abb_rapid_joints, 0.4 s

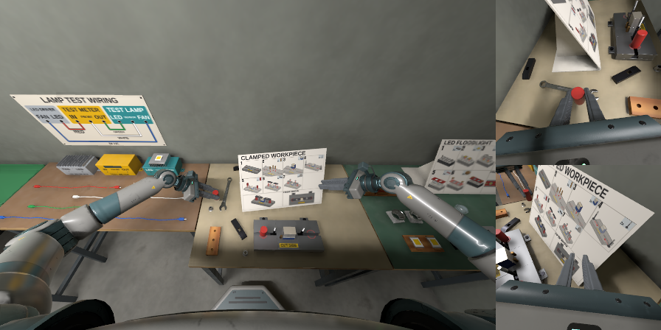R joints 9 60 -21 107 -97 49 -34, 573 -349 166, 46 55 -70, 77 -64 0, 20. L joints 35 46 -58 96 -96 48 -48, 578 158 77, 17 -66 -73, -97 -24 -1, 29. Torso joints 930. Base. Head 0 48. Camera 134 0 794, 67 0 -75, 0 -100 0
T_ROB_R: MoveAbsJ [8.9,60.4,-21.0,106.9,-97.3,49.0,-34.2], vmax, fine, tool0;
T_ROB_R: g_MoveTo 19.7;
T_ROB_L: MoveAbsJ [35.1,46.1,-58.3,95.7,-96.0,48.4,-47.9], vmax, fine, tool0;
T_ROB_L: g_MoveTo 29.1;
Set_torso [930.4];
Set_base [0.0,0.0,0.0];
Set_head [-0.1,48.0];

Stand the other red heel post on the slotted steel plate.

T_ROB_L: MoveAbsJ [35.7,40.5,-61.2,107.6,-112.5,50.8,-26.5], vmax, fine, tool0;
T_ROB_L: g_MoveTo 19.0;
Set_base [0.0,-0.1,0.0];
